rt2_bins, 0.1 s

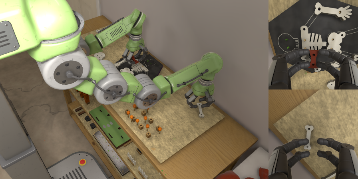R 629 -273 42, -1 0 -100, -86 50 1, 19, tips 18 -18 131, 18 17 130, -18 17 130, -18 -17 130. L 565 131 63, -1 1 -100, -100 2 1, 21, tips 19 20 130, 18 -17 130, -18 -16 130, -18 16 130. Base. Camera -52 -669 893, 42 55 -72, 80 -60 2

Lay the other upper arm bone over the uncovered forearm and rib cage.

0 130 125 124 128 128 124 216 128 128 128 128 128 128 128 128 128 128 128 128 132 123 126 128 128 128 244 128 128 128 128 128 128 128 128 128 128 128 128 128 128 128
